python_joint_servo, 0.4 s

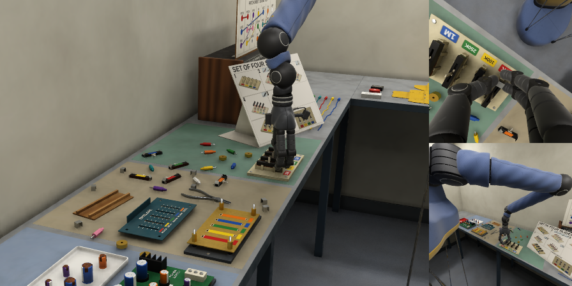R joints 73 78 -113 124 -58 -22 41, 415 -472 892, -4 3 -100, 1 100 3, 4, tips 0 -15 176, 15 8 176, -15 14 178. Torso joints 924. Base. Camera 902 998 1465, -18 -93 -32, -98 18 2
arm.servo_j([1.269, 1.355, -1.967, 2.162, -1.019, -0.380, 0.716])
arm.gripper.move(0.004)
arm.move_thumb(0.000, -0.015, 0.176)
arm.move_index(0.015, 0.008, 0.176)
arm.move_middle(-0.015, 0.014, 0.178)
torso.move(0.924)
base.move(0.000, 0.000, 0.000)

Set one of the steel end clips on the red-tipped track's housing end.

arm.servo_j([1.269, 1.353, -1.967, 2.160, -1.019, -0.379, 0.717])
arm.gripper.move(0.006)
arm.move_thumb(0.000, -0.017, 0.176)
arm.move_index(0.015, 0.010, 0.176)
arm.move_middle(-0.015, 0.016, 0.178)
